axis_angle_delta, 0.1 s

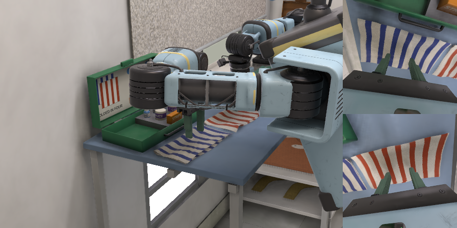R 407 -180 44, 0 0 -100, -7 -100 0, 50. L 426 88 48, 0 0 -100, -7 -100 0, 50. Base. Camera -302 1310 668, 51 -78 -37, -84 -54 -4

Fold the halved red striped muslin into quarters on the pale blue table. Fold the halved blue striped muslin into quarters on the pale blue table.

right position: 0.0 0.0 -0.6; rotation: -0.44 -0.11 -0.89 0.2
left position: 0.0 0.1 -0.6; rotation: -0.51 -0.19 -0.84 0.2
base: 0.0 0.0 0.0
